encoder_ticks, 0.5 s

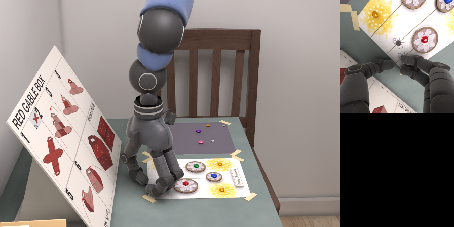R joints -54 136 18 102 -42 16 44, 722 -510 805, -1 0 -100, -8 100 0, 14, tips 0 -19 159, 15 17 159, -15 17 160. Torso joints 640. Base. Camera 1353 211 1426, -63 -66 -42, -73 69 1
1436,3590,2252,3212,1569,2231,2548,14,0,-19,159,15,17,159,-15,17,160,640,0,0,2048

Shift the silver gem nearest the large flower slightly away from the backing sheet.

1455,3584,2251,3224,1554,2229,2575,14,0,-19,159,15,18,162,-15,17,160,639,0,0,2048
